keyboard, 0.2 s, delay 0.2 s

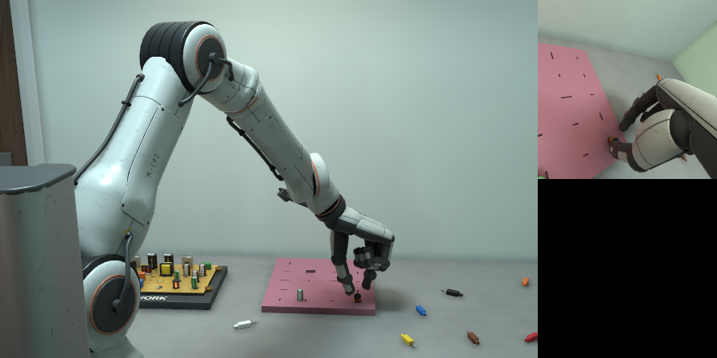R 181 535 1288, 5 100 -3, 86 -2 50, 6, tips 30 45 177, 30 89 178, 8 57 91, -14 53 84, -30 54 77. Base. Camera 593, -1 23 97, 100 3 0

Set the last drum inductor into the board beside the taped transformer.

> f2
